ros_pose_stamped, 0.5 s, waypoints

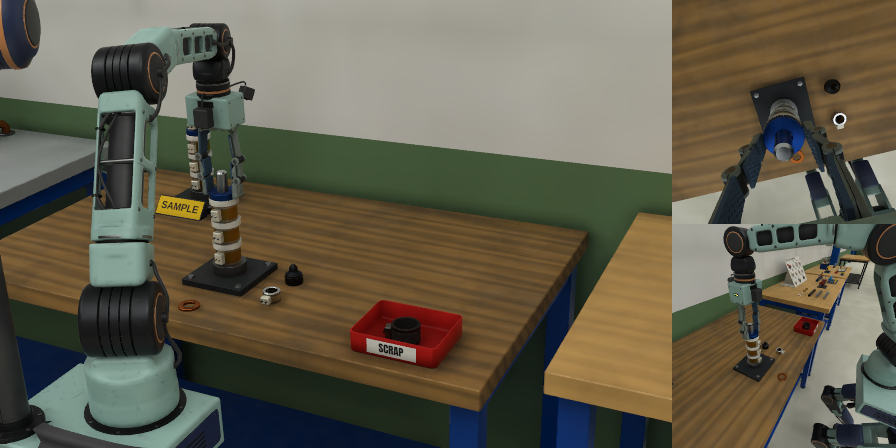R 548 161 198, 0 0 -100, -2 -100 0, 55. Base. Camera -905 -821 818, 82 42 -38, 44 -90 -4
pose: {position: {x: 0.5480, y: 0.1614, z: 0.1979}, orientation: {x: 1.000, y: -0.012, z: 0.001, w: 0.000}}
gripper: {position: 0.0549}
base: {forward: 0.0000, left: 0.0000, turn_left: 0.000}

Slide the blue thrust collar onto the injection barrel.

gripper: {position: 0.0721}
base: {forward: 0.0000, left: 0.0001, turn_left: 0.000}
